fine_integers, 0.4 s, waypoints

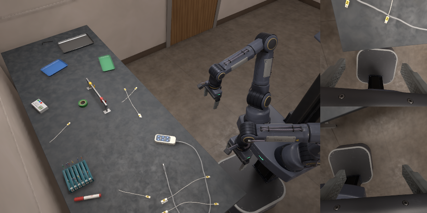R 339 -304 209, 0 0 -100, -3 -100 0, 101. L 443 73 218, 1 0 -100, 0 -100 0, 99. Base. Camera 996 416 1239, -27 -59 -76, -91 41 0
33913,-30362,20917,-31396,533,66,10081,44344,7346,21762,31412,6,202,9938,0,0,0

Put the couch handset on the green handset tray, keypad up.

47902,-27552,15298,-30981,5138,-96,9000,48828,6050,18219,31357,7,2479,7000,1,1,-1
